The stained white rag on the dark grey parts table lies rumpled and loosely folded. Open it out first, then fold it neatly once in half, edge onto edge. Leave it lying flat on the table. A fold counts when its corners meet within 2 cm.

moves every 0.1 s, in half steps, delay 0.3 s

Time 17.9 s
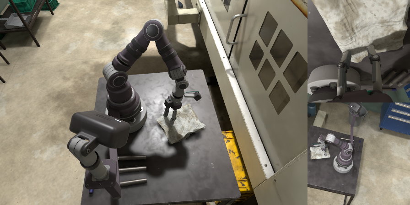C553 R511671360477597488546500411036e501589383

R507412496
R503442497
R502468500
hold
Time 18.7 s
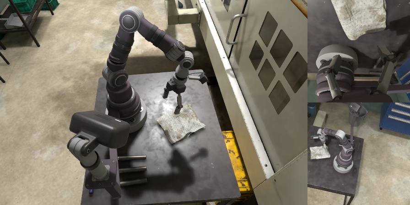C553 R513649359477597488546500411069e486578379

hold
hold
hold
hold
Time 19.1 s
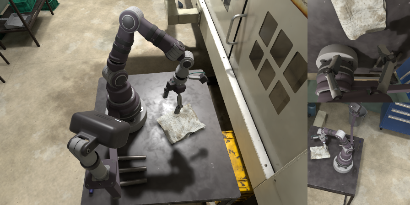C553 R513649359477597488546500411069e486577379

hold
hold
hold
hold
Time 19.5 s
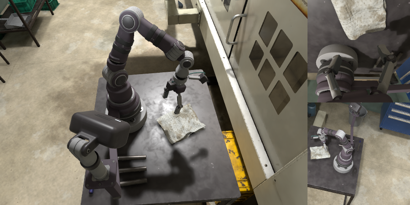C553 R513649359477597488546500411069e486577379

done
